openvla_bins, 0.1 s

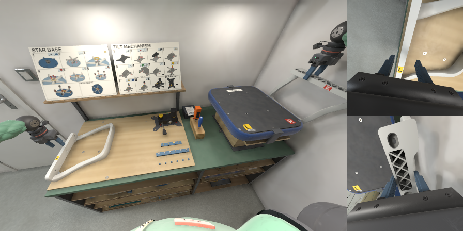R 772 -219 651, 7 72 69, 98 -17 7, 46. L -764 192 761, 6 72 69, 98 -16 7, 55. Base. Head -6 43. Camera 1533, 0 -73 -69

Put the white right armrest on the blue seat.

127 140 139 128 126 129 83 128 128 128 128 128 128 127 128 128 128 128 128
